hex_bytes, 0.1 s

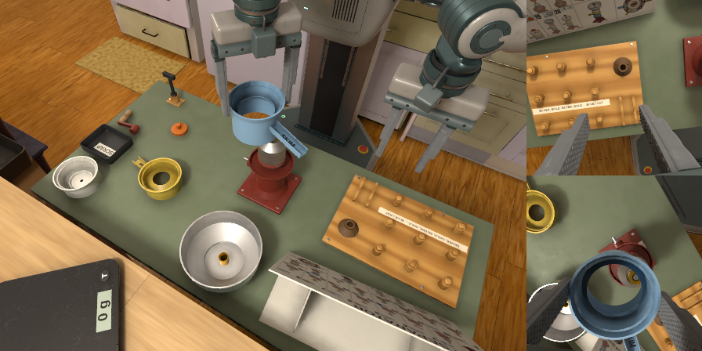R -6 418 465, -1 100 0, 95 1 31, 106. L 260 469 380, 0 100 0, -87 0 49, 63. Base. Camera 716, 1 82 58, 100 -2 0

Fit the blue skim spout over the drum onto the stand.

7FD86682880280473E3957FE7FC80180080080082D800800800
